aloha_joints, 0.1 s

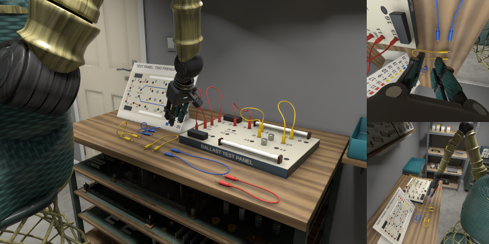R joints 153 12 4 139 74 -17 -155, 527 -124 138, 17 48 -86, -98 20 -8, 26. Torso joints 638. Base. Camera -119 -817 441, 67 67 -33, 70 -71 -2
[2.671, 0.216, 0.068, 2.431, 1.295, -0.303, -2.701, 0.23, 0.638, 0.000, 0.000, 0.000]

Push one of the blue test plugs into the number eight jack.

[2.660, 0.192, 0.048, 2.417, 1.234, -0.361, -2.675, 0.23, 0.638, 0.000, 0.000, 0.000]
